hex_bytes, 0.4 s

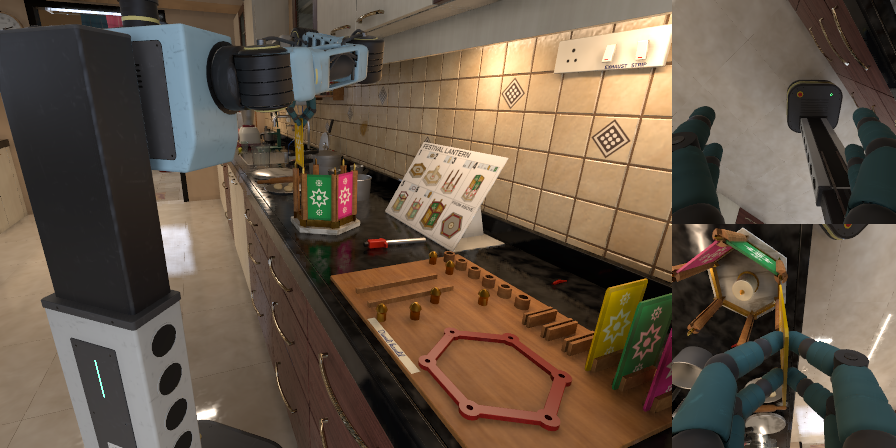R -112 61 1170, -11 98 15, -92 -4 -38, 0, tips 19 -5 131, 19 7 131, -19 7 130, -19 -6 130. L -479 56 1122, 0 100 0, 94 0 -33, 112, tips 19 66 131, 19 -66 131, -19 -66 131, -19 66 131. Base. Camera 415, 0 32 95, 100 -1 0

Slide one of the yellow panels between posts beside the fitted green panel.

83F7E7923800800800FFF8007EB8188007FF7F28008008008007F980E800800800800800800000800800800800800800800800800800800800800800800
